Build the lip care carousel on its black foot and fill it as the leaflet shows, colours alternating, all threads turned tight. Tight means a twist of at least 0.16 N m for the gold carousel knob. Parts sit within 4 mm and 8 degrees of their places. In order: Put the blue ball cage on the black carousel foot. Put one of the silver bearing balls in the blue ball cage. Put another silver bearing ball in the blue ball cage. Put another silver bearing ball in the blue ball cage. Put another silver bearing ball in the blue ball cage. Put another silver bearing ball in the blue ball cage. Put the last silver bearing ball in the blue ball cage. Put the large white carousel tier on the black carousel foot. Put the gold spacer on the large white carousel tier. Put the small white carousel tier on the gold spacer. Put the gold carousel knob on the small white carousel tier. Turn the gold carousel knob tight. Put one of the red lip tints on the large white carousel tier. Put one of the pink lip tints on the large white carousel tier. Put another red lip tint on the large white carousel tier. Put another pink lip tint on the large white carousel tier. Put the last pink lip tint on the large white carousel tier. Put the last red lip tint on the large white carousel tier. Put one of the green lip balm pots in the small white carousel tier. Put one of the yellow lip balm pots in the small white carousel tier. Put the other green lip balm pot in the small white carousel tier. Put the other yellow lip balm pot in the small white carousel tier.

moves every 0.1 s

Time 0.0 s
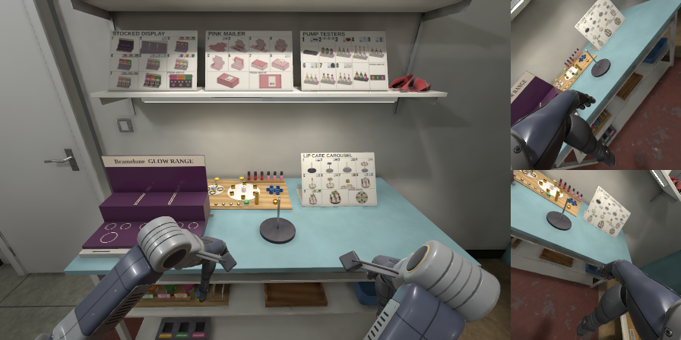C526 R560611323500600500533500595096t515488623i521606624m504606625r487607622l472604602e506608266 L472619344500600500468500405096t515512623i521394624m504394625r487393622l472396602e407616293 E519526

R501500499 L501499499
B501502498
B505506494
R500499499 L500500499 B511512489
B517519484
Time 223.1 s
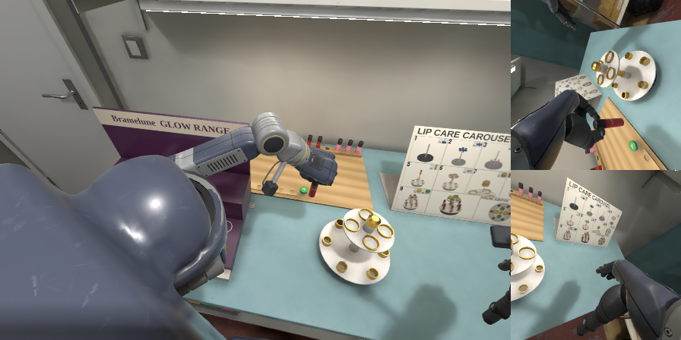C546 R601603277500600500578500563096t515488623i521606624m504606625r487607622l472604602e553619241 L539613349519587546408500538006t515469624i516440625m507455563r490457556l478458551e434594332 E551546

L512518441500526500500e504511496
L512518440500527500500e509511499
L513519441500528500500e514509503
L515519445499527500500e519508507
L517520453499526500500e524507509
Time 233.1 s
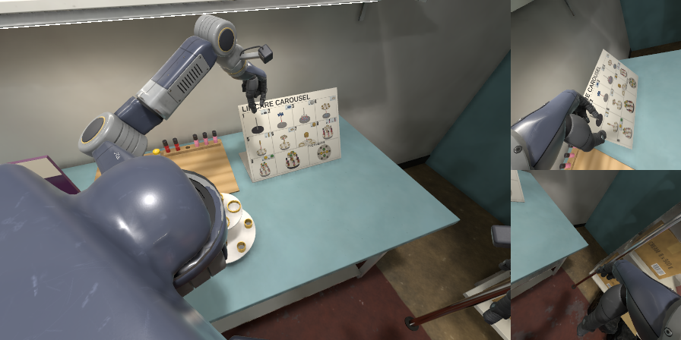C546 R602602277500600500578500563096t515488623i521606624m504606625r487607622l472604602e553619241 L496585400511599494454500411016t515475624i515431625m507457574r490460566l479461560e426569335 E551546

L452529529497474494500e486520484
L452529529498475494500e490520486
L452529529499475494500e492518487
L452530529500474494500e494517489
L452530529501474493500e497517491
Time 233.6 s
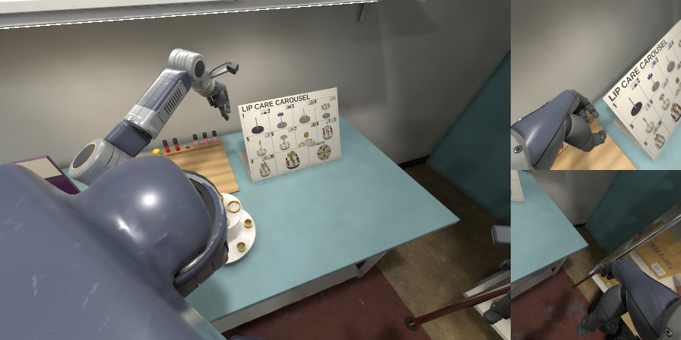C546 R602602277500600500578500563096t515488623i521606624m504606625r487607622l472604602e553619242 L470602418526597500502500400016t515475624i515431625m507457574r490460566l479461560e420579327 E551546

L452529529501475493500e500515494
L455530529502475494500e503513497
L459531529503474494500e507514501
L467531530503473494500e512512506
L476531531504474494500e517510512
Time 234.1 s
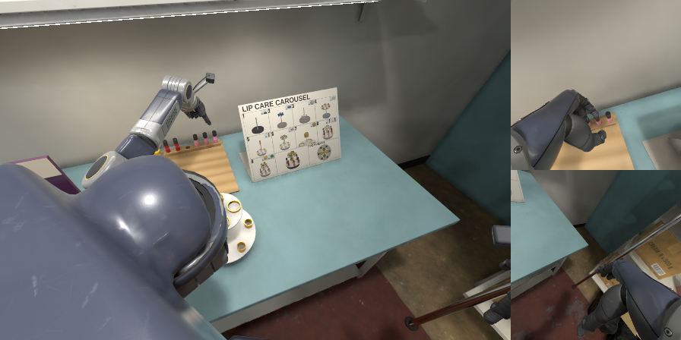C546 R602602277500600500578500563096t515488623i521606624m504606625r487607622l472604602e553619242 L448620435534592518549499413016t515475624i515431625m507457574r490460566l479461560e423587327 E551546

L487531530504475495500e522508516
L497529528504477496500e526506519
L506523523504482497500e526503518
L509515517504487498500
L507507509503492499500
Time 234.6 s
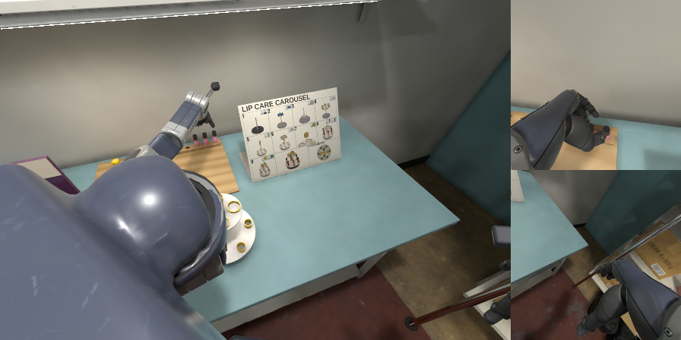C546 R602603277500600500578500563096t515488623i521606624m504606625r487607622l472604602e553619241 L448633449531588535575499434016t515475624i515431625m507457574r490460566l479461560e434589335 E551546

L504503503
hold
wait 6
L500498498
hold
hold
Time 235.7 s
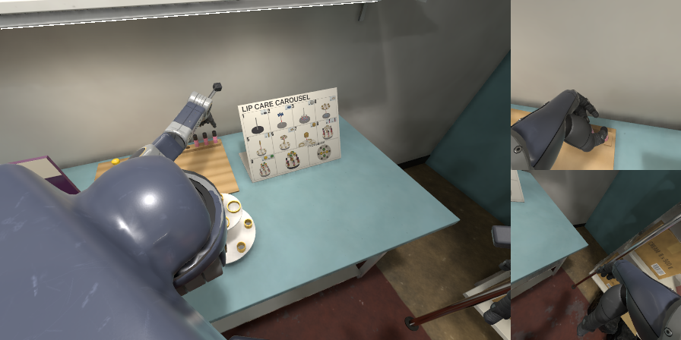C546 R602603277500600500578500563096t515488623i521606624m504606625r487607622l472604602e553619241 L448634450531588536576500435016t515475624i515431625m507457574r490460566l479461560e436590336 E551546

hold
L502505500500499500500
L503513501
L505521502
L504525502500500501500
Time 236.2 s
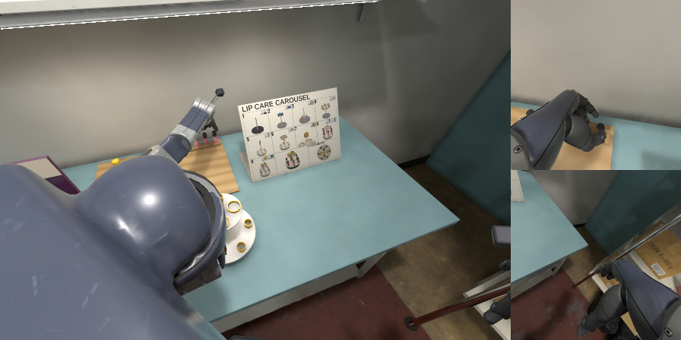C546 R602603277500600500578500563096t515488623i521606624m504606625r487607622l472604602e553619241 L450639451531588536576499435016t515475624i515431625m507457574r490460566l479461560e439591337 E551546

L502522501
L500515499
L500507498
L500501498
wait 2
Lt500496500i500504500
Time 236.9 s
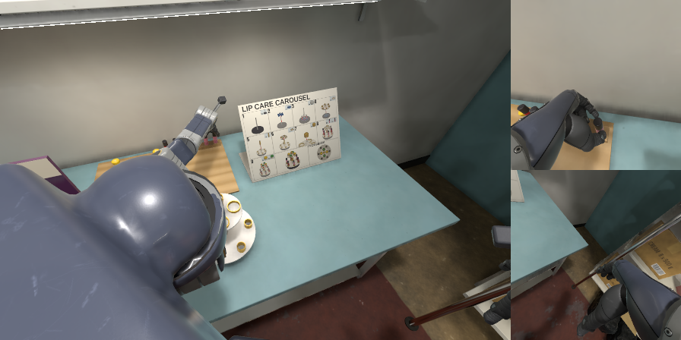C546 R602603277500600500578500563096t515488623i521606624m504606625r487607622l472604602e553619241 L450647451530589536576500435016t515475624i515431625m507457574r490460566l479461560e443593338 E551546

hold
Lt500496500i500504500
Lt500496500i500504500
Li500504500
Lt500497500i500504500
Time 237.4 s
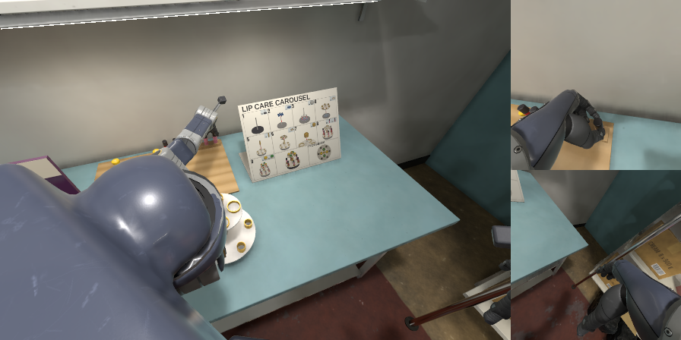C546 R602603277500600500578500563096t515488623i521606624m504606625r487607622l472604602e553619241 L450647451530589536576500436007t515469624i515437626m507457574r490460566l479461560e443593338 E551546

Lt500499500
Lt500496499i500504499l500500499
Lt500491497i501508497m500500498r500500497l501500497
Lt501487496i502512496m500500497
L500494498m500500497r500500497
L500484498m500500497r500500497l501500497
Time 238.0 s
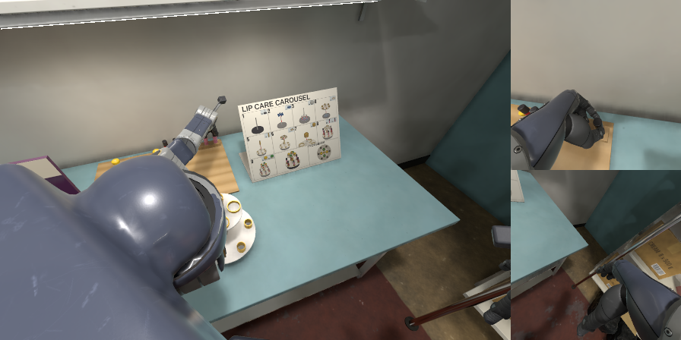C546 R602603277500600500578500563096t515488623i521606624m504606625r487607622l472604602e553619241 L450647451530589536576500436005t515468624i516439625m507457571r490460563l479461557e442593337 E551546

L498474495500501500500i502512496m500500497
L495467489500504500500m500500497r500500497e479493492
L498461480500507500500m500500497r500500497l500500498e471494485
L505454470500510500500e469496480
L515453462500513499500m500500497r500499497l500499498e471498478
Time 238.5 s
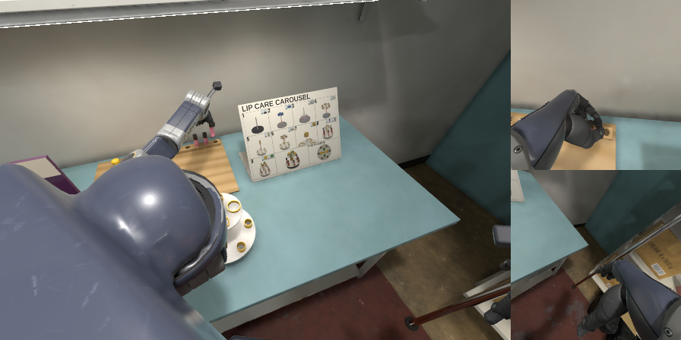C546 R602602277500600500578500563096t515488623i521606624m504606625r487607622l472604602e553619241 L450627443533589533570501429005t515468624i516439625m507456567r491460559l479461553e430590331 E551546

L525456459500513499500e477498480
L534461458500513500500e483498485
L539465457499512500500m500499498r499499499l500499499e488497489
L541468457499512500500e491496493
L541468458499512499500e494494497
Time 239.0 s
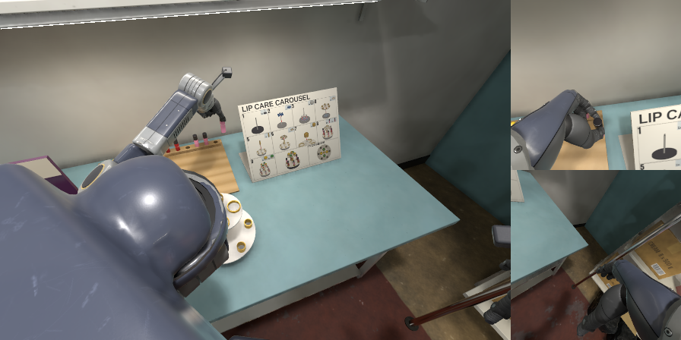C546 R602603277500600500578500563096t515488623i521606624m504606625r487607622l472604602e553619242 L468607421539588525552501415005t515468624i516439625m507456564r490459557l479459552e420589323 E551546

L541469458499512499500r500499499l500499499e496492500
L542469457499512500500e499490504
L543470457500512500500e502489508
L544470458500512499500e505486512
L547474460499512499500e508485516
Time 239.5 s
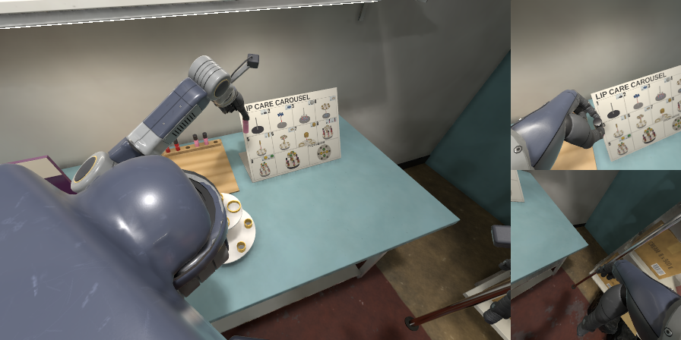C546 R602603277500600500578500563096t515488623i521606624m504606625r487607622l472604602e553619242 L491591398544588516533501406005t515468624i516439625m507455563r490458556l478458551e420584325 E551546

L551480462499513500500e513486520
L553489467499514500500e520491522
L552500476499513500500e522497521
L543508485500510499500e521501516
L530510493500507499500
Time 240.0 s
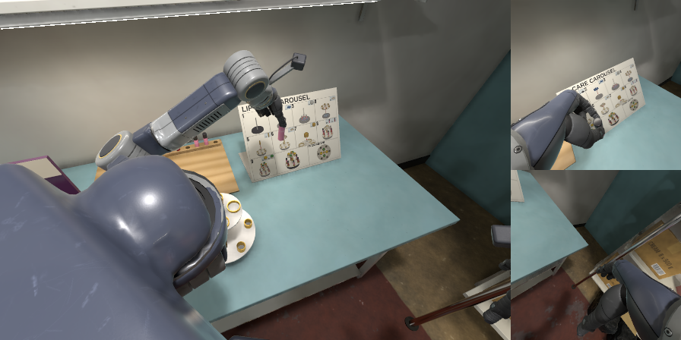C546 R602603277500600500578500563096t515488623i521606624m504606625r487607622l472604602e553619242 L518587383546589505511500401005t515468624i516439625m507455563r490458556l478458551e429580336 E551546

L516508497500504500500
L506503499
hold
hold
hold
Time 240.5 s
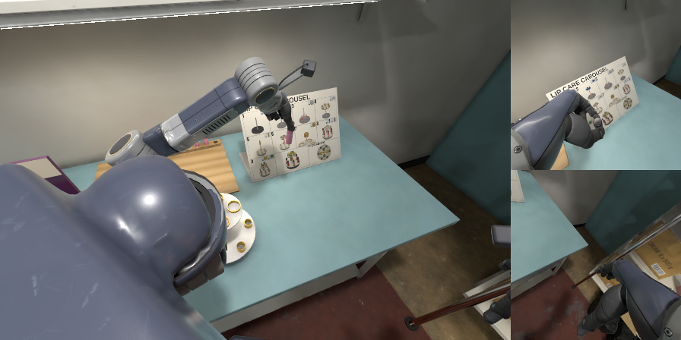C546 R601603277500600500578500563096t515488623i521606624m504606625r487607622l472604602e553619242 L522590383546589504507500400005t515468624i516439625m507455563r490458556l478458551e432581337 E551546

B497500504
B489500517
B478501534
B468501549
Lt502488497r500499500 B461500558
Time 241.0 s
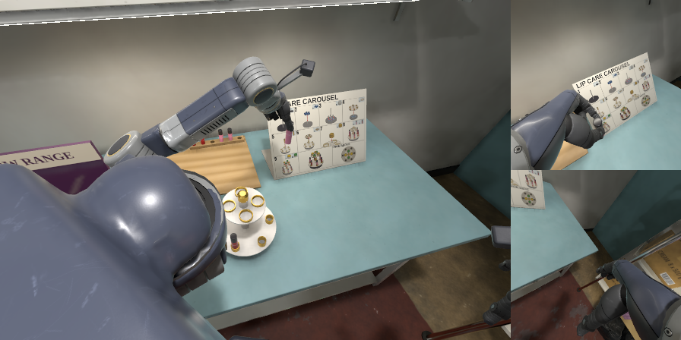C546 R600603276499600500578501563096t515488623i521606624m504606625r487607622l472604602e551619241 L521590382546589504508500400005t515468624i516439625m507455563r490458556l478458551e430581336 E551546

B458500563
B459500562
B463500556
L504500499500500500500 B471500544
B482500528
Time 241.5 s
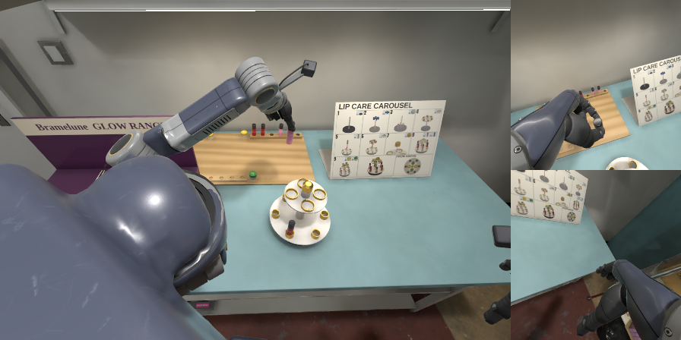C546 R602602277500600500578500563096t515488623i521606624m504606625r487607622l472604602e555619242 L523590383547588504507500400005t515468624i516439625m507455563r490457556l478458551e436581339 E551546

B494501513
L504501501 B500508513
B502520528
B501531545
B500536553
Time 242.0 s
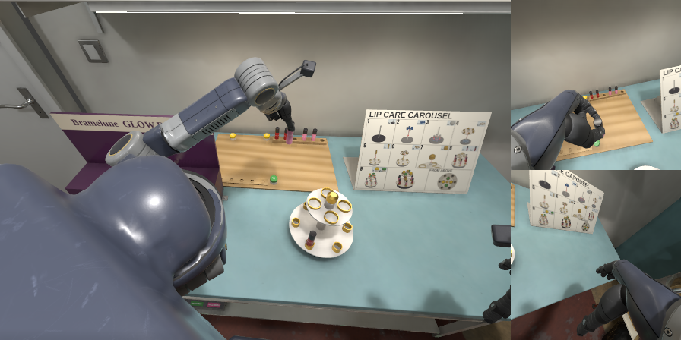C546 R601603277499600500578501563096t515488623i521606624m504606625r487607622l472604602e552619239 L521590383546589504508500400005t515468624i516439625m507455563r490457556l478458551e434581337 E551546

B499535550
B500527539
B500514520
hold
hold
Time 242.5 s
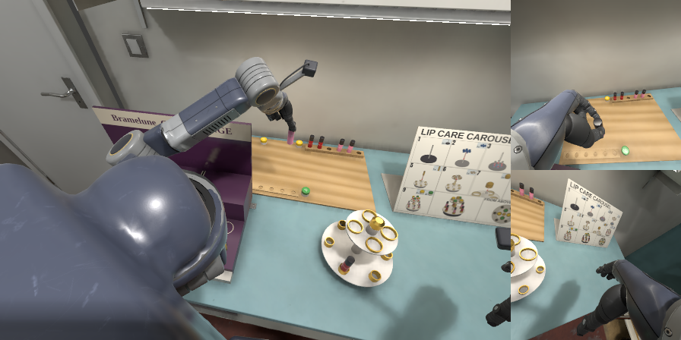C546 R603602276500600499578500563096t515488623i521606624m504606625r487607622l472604602e555619240 L523590382547588503507500400005t515468624i516439625m507455563r490457556l478458551e434581336 E551546

hold
hold
hold
hold
hold
